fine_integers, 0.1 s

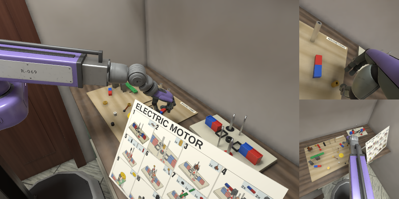R 646 -235 92, 0 0 -100, 97 -24 0, 30, tips 15 25 122, 24 70 123, 6 70 123, -8 31 79, -18 32 70. Base. Camera 285 -751 584, 41 72 -57, 86 -51 -3
64629,-23483,9230,24768,19296,-37,2998,1515,2541,12169,2363,7040,12267,596,7036,12298,-843,3122,7855,-1792,3204,7041,0,0,0

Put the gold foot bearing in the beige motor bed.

64595,-23441,7255,24815,19240,-52,3005,1524,2621,12177,2368,7101,12268,573,7058,12277,-864,3102,7706,-1752,3249,7019,6,-6,0
